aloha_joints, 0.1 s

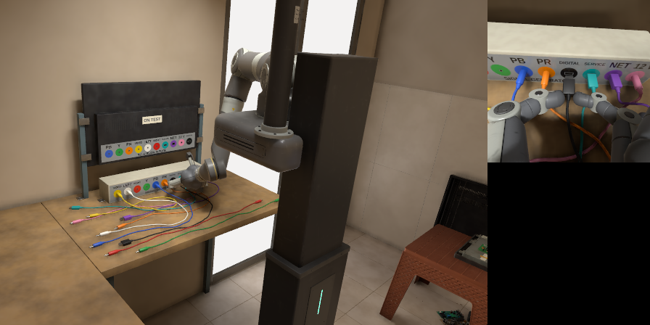R joints 28 85 16 111 8 -79 90, 630 -43 40, 85 1 -53, 1 -100 0, 12, tips 0 -18 159, 30 126 155, 0 17 161, -30 125 157. Torso joints 980. Base. Camera -623 775 675, 69 -65 -33, -66 -74 8
[0.491, 1.490, 0.281, 1.931, 0.139, -1.387, 1.562, 0.08, 0.000, -0.018, 0.159, 0.030, 0.126, 0.155, 0.000, 0.017, 0.161, -0.030, 0.125, 0.157, 0.980, 0.000, 0.000, 0.000]

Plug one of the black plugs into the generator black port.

[0.487, 1.483, 0.282, 1.919, 0.129, -1.355, 1.566, 0.00, 0.000, 0.004, 0.143, 0.030, 0.126, 0.155, 0.000, -0.019, 0.134, -0.030, 0.125, 0.156, 0.980, 0.000, 0.000, 0.000]
